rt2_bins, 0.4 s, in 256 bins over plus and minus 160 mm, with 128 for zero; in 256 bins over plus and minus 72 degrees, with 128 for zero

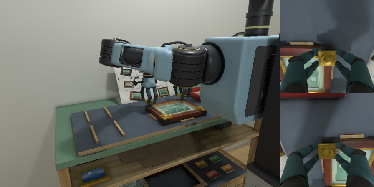R 502 -88 78, 0 1 -100, -100 2 0, 38, tips 18 -28 130, 19 27 131, -19 27 131, -19 -27 131. L 503 131 77, -1 -1 -100, 100 0 -1, 38, tips 19 27 130, 19 -27 131, -19 -27 131, -19 27 131. Base. Camera -313 543 416, 87 -38 -31, -41 -91 -2

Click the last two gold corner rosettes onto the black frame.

0 128 128 122 128 128 128 201 128 128 128 128 128 128 128 128 128 128 128 128 128 128 123 128 128 128 202 128 128 128 128 128 128 128 128 128 128 128 128 128 128 128
